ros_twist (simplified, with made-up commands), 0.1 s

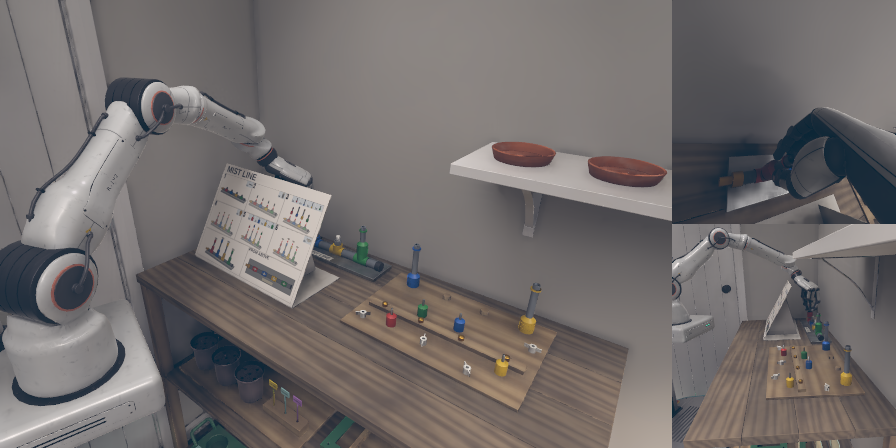R 723 378 112, -1 -1 -100, 95 -30 0, 13, tips 19 48 176, 34 83 177, 9 81 177, -14 61 80, -31 60 72. Base. Camera 110 -726 639, 52 74 -41, 82 -57 2

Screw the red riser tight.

twist: {linear: {x: -0.004, y: 0.004, z: 0.001}, angular: {x: 0.02, y: -0.01, z: 1.33}}
gripper: {position: 0.023}
thumb: {thumb_x: 0.000, thumb_y: 0.000, thumb_z: 0.000}
index: {index_x: 0.000, index_y: 0.000, index_z: 0.000}
middle: {middle_x: 0.000, middle_y: 0.000, middle_z: 0.000}
ring: {ring_x: 0.000, ring_y: -0.022, ring_z: 0.023}
little: {little_x: 0.009, little_y: -0.017, little_z: 0.023}
cmd_vel: {linear: {x: 0.000, y: 0.000}, angular: {z: 0.00}}
